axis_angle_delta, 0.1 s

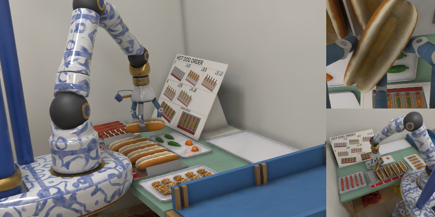R 403 291 84, 1 0 -100, 59 80 1, 61, tips 0 -41 147, 31 20 146, -32 20 146. Base. Camera -298 -1445 609, 40 89 -24, 90 -43 -9

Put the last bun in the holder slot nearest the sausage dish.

position: -2.9 3.7 0.1; rotation: 0.00 0.00 1.00 16.0; gripper: 4.6; thumb: 0.0 0.4 -0.1; index: -0.1 -0.2 0.0; middle: 0.1 -0.2 0.0
base: 0.0 0.0 0.0
